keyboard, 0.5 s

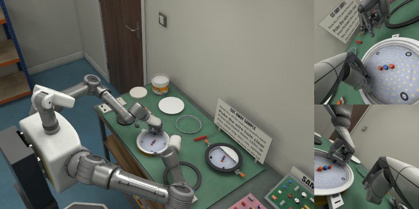R 103 1329 1162, 14 85 51, 23 -53 82, 0, tips 22 47 87, 19 51 134, 7 47 81, -11 44 71. L -12 1368 1277, -4 99 12, -100 -4 1, 0, tips 18 -40 122, 19 -63 124, 7 -48 72, -11 -45 64. Base. Camera 1402, 0 66 75, 100 0 0

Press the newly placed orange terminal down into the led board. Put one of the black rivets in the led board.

L> f2 thumb 0 1 0
